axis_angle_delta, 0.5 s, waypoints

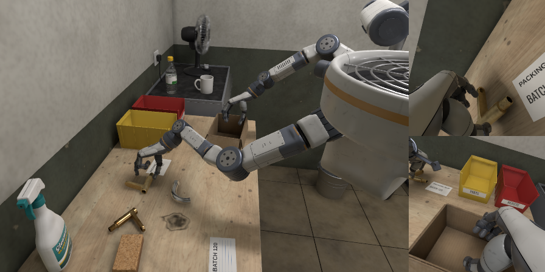R 522 67 1035, -21 33 -92, 79 61 4, 44, tips 15 17 125, 21 76 125, 4 76 125, -12 77 122, -28 79 109. L 513 500 948, -19 37 -91, -70 -70 -14, 32, tips 15 -14 124, 15 -79 125, 6 -44 74, -10 -40 67, -21 -39 60. Camera -211 789 1587, 67 -52 -53, -60 -80 2

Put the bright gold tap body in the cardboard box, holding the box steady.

right position: -2.6 -5.1 -0.6; rotation: -0.39 0.07 0.92 0.8; gripper: 4.4; thumb: 0.0 0.0 0.0; index: 0.0 0.0 0.0; middle: 0.0 0.0 0.0; ring: 0.0 0.0 0.0; little: 0.0 0.0 0.0
left position: 0.0 0.0 0.0; rotation: -0.75 -0.26 0.61 0.6; gripper: 3.3; thumb: 0.0 0.0 0.0; index: 0.1 -0.1 0.0; middle: 0.0 0.0 -0.1; ring: 0.0 0.0 0.0; little: 0.0 -0.1 -0.1
